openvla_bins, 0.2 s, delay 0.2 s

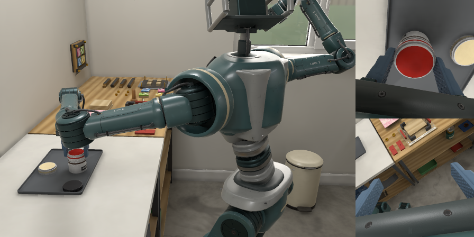R 330 -377 1429, -70 52 49, 41 -27 87, 110. L -361 123 1229, -1 94 35, -100 -2 4, 62. Base. Camera 633, 1 -93 -36

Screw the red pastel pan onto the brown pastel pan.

128 128 128 128 128 128 255 128 130 129 128 128 128 124 128 128 128
